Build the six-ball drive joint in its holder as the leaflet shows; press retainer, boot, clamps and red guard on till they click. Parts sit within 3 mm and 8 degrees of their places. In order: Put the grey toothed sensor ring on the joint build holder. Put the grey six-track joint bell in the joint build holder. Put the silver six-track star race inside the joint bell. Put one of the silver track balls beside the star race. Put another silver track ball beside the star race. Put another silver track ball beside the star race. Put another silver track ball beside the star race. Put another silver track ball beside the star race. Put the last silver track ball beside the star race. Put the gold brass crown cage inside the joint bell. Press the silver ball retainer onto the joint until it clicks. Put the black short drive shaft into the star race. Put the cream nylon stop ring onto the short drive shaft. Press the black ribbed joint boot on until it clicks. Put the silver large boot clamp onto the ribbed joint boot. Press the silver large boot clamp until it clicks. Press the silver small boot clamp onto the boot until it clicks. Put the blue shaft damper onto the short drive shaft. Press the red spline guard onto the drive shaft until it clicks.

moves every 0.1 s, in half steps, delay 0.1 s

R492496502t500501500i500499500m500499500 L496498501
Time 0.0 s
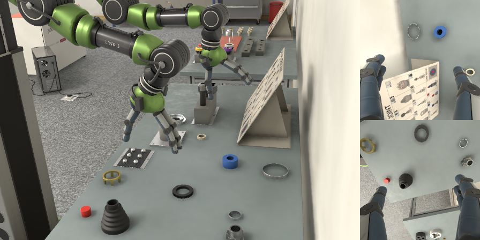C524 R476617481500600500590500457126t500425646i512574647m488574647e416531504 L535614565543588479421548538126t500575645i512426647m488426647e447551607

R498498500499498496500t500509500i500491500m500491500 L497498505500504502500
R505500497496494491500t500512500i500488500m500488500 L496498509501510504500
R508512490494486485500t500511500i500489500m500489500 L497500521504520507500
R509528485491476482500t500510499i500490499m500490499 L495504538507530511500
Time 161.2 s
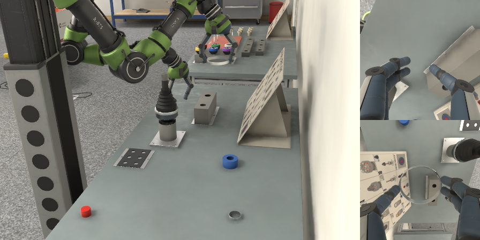C524 R530598602500600500401500517077t500453645i512546646m488547646e455590562 L493651646500600499593500536035t500527645i512474647m488474647e390596644

B488486516
B479474528
B471465537
B465457546
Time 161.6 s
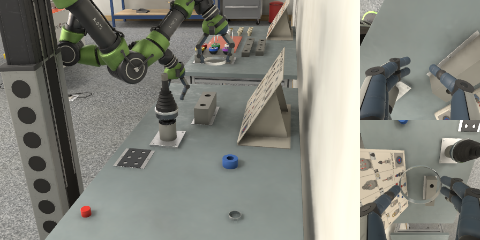C524 R526599603499600500401499513077t500453645i512546646m488547646e451590559 L487652646500600499592501540035t500527645i512474647m488474647e383596639

L494496493502500500500 B461452552
B459448555
B459448555
B461450554
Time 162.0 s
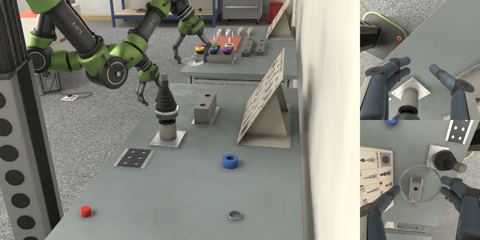C524 R502598601500600500400500497077t500453645i512546646m488547646e435590545 L457651637500600500584500554035t500527645i512474647m488474647e354596612

B464455549
B469462541
B476471532
B485482521
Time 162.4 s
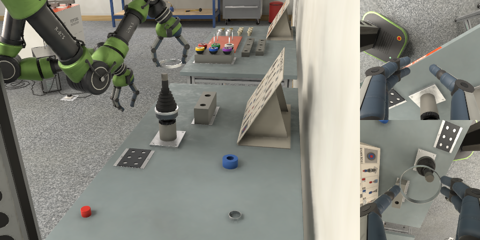C524 R486598598500600500401500485077t500453645i512546646m488547646e428590537 L437651628500600500577500563035t500527645i512474647m488474647e340596595

B493492509
hold
hold
hold
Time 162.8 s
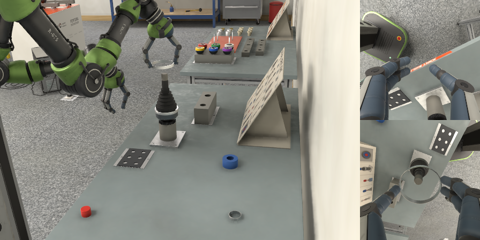C524 R481598597500600500402500481077t500453645i512546646m488547646e425590533 L431651625500600500575500566035t500527645i512474647m488474647e336596588

R497498497
hold
hold
hold
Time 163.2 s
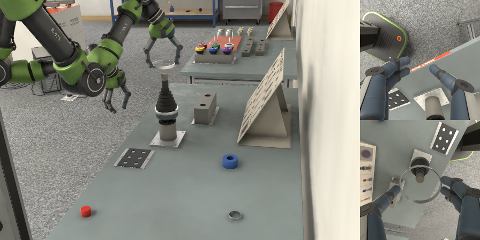C524 R481598597500600500402500481077t500453645i512546646m488547646e425590533 L431651625500600500575500566035t500527645i512474647m488474647e335596588

hold
hold
hold
hold
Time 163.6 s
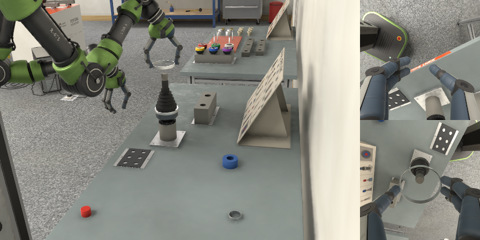C524 R482598597500600500402500481077t500453645i512546646m488547646e425590533 L431651625500600500575500566035t500527645i512474647m488474647e336596588

hold
R498512499 L513488495493502498500t500508500i500493500m500493500
R500528500 L531476492486504495500
R500550502 L564460486475508492500t500506500
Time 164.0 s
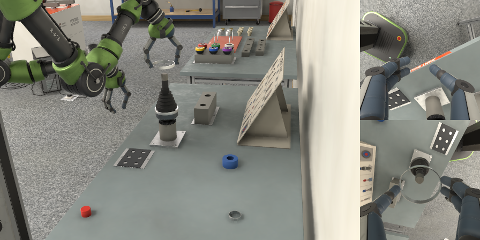C524 R481598597500600500402500481077t500453645i512546646m488547646e425590533 L431651625500600499575500566038t500528646i512473647m488473647e336596588

R500568500 L594448478468512489500
R498590500 L615438475462514489500
R498606499 L625430472458514488500
R498620499 L627428472458514488500
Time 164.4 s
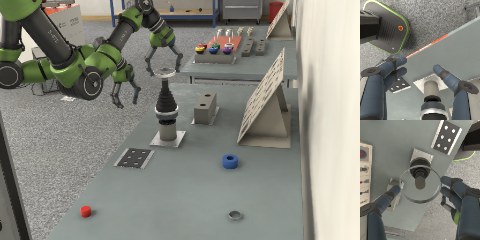C524 R482610598499600499402499481077t500453645i512546646m488547646e422593529 L446643622505598482579507561050t500534645i512467647m488467647e352601592

R497618497504500499500 L623430471458514488500
R499590494517500502500 L601442474465512490500
R498556492530500505500 L575456479471510493500
R500524492541500506500 L544472485
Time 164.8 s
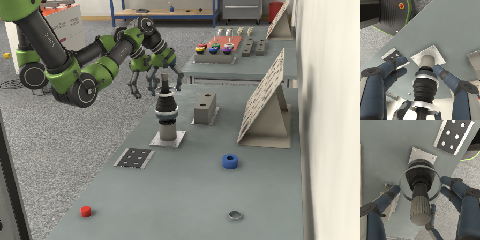C524 R482626598499600501402499481077t500453645i512546646m488547646e420595524 L463634618508593463583514554050t500534645i512467647m488467647e367603597

R498510490547500507500
R498504490550500508500 L507494494
R498504490550500508500 L501496498498500499500
R500504492546500509500
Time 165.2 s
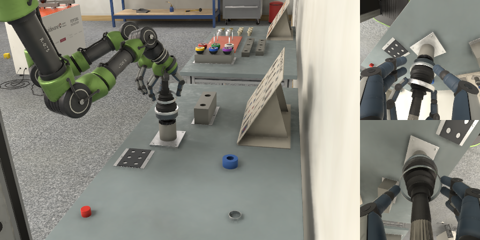C524 R481629597495596527402500481077t500453645i512546646m488547646e415600512 L469631616508589456585517550050t500534645i512467647m488467647e373603600

R500510492541500508500
R501522496
R499538496513500501500
R498544499502500500500
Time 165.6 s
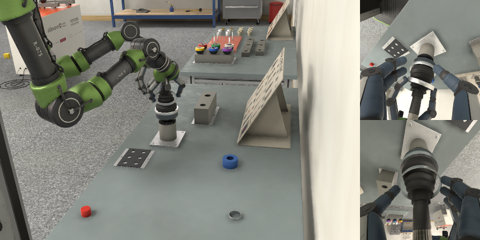C524 R482631597491589545402500481076t500453645i512546646m488546646e412601506 L469631616509589455585517550050t500534645i512467647m488467647e373603600

R498540499
R498526499
hold
hold
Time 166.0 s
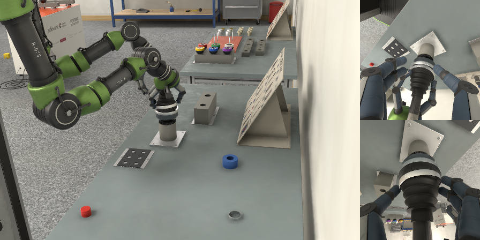C524 R482637597492589545402500481074t500454645i512547646m488542646e411601506 L469631616509589455585517550050t500534645i512467647m488467647e373603600

Rt500502500i500496500m500501500
hold
Rt500501500m500502500
Ri500497500m500501500
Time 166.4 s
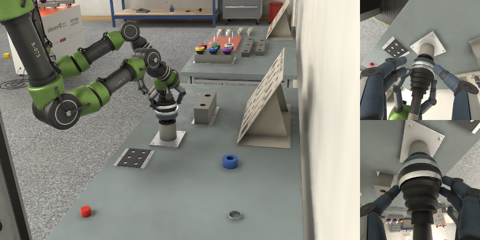C524 R482637597492589545402500481075t500454645i512547646m488543646e411602506 L469631616509589455585517550050t500534645i512467647m488467647e373603600

Rt500501500i500499500m500499500
Rt500499500i500501500m500501500
Rt500498500i500502500m500502500
Rt500497500i500504500m500504500
Rt500496500i500505500m500505500
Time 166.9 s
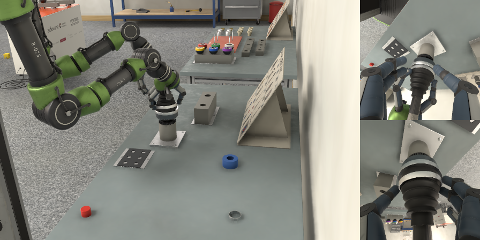C524 R482637597492589545402500481078t500452645i512549646m488544646e411602506 L469631616509589455585517550050t500534645i512467647m488467647e373603600

Rt500495500i500503500m500507500
hold
Rt500498500
hold
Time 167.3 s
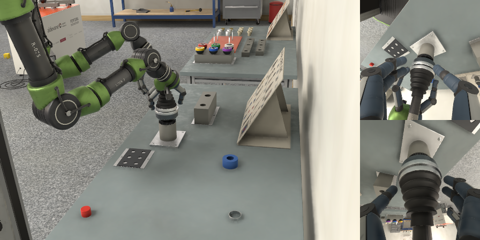C524 R482637597492589545402500481088t500447645i512552646m488551646e411602506 L469631616509589455585517550050t500534645i512467647m488467647e373603600

R499498496 L499500496
R500498485 L500502492
R502496468 L502506483
R498494443498502500500 L504510476
R491492424499504502500 L505512472
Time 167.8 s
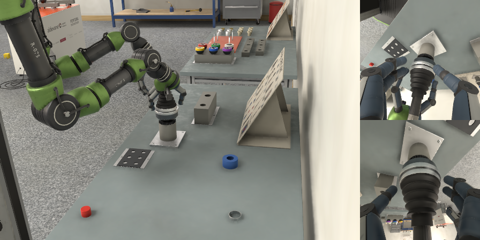C524 R482637593492589545402500481088t500447645i512552646m488551646e410602504 L469632614509589455585517550050t500534645i512467647m488467647e372603600

R467492426499508504500 L505512472
R444494440500512506500 L505512472
R434496461498512507500 L505512472
R440496476497510505500 L504512474
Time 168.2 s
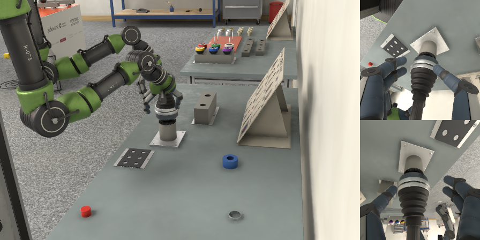C524 R477636584492589545401498485088t500447645i512552646m488551646e405603498 L470633611509589455585517550050t500534645i512467647m488467647e372603599

R462498487 L503508481
R478498495
hold
hold
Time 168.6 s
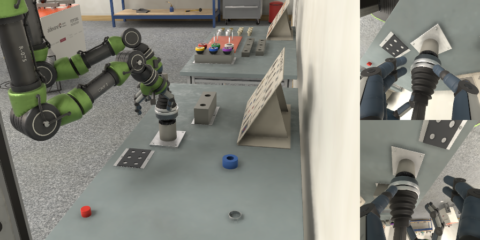C524 R471636582492589544401496489088t500447645i512552646m488551646e400603494 L471635608509589455585517550050t500534645i512467647m488467647e371603599

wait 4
L498498499
hold
hold
R497500505 L498500492
R496502509 L499502488
R495502514502500501500 L500504484
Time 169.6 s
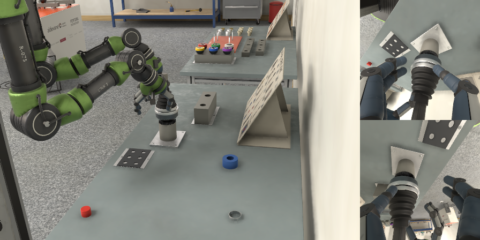C524 R471636582491589544401496489088t500447645i512552646m488551646e400603494 L471635608509589455585517550050t500534645i512467647m488467647e371603599

R496504516 L501506481
R495506514 L502506483
R495508512 L500508485
R495512512500500500500 L502512483
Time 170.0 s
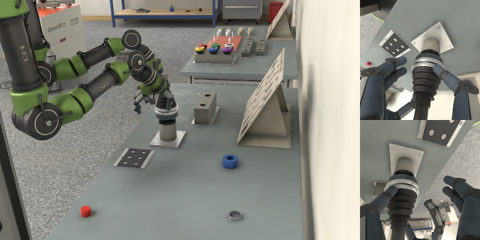C524 R471637584492589545401496489089t500446645i512552646m488551646e401603495 L471636606509589456585517551051t500535645i512467647m488467647e370603599

R496516516t500501501 L502516483
R496520517t500502501 L503518481t500498500
R496522517 L505520480
L505518480497504503500t500496501
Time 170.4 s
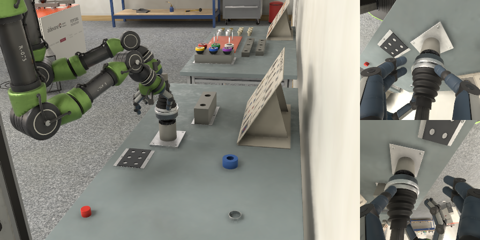C524 R470637585495589545400498492090t500445645i512552646m488551646e401603494 L471637605510590457584515552053t500537645i512467647m488467647e369603599

Rt500503501 L506514482
R500508506t500504502 L504504491t500495501
R501498496 L502494501t500493501
R501496489 L500492508
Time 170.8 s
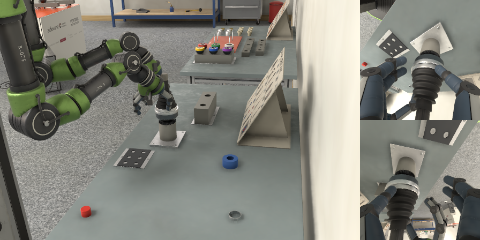C524 R470637585496589545400499493090t500445645i512552646m488551646e400603494 L471637605511590458583515553053t500538645i512467647m488467647e369603599

R502500485 L499494513t500492500
R499506486t500503501 L496500509
R497512488 L495506503
R496510501t500500499 L497508495t500502500
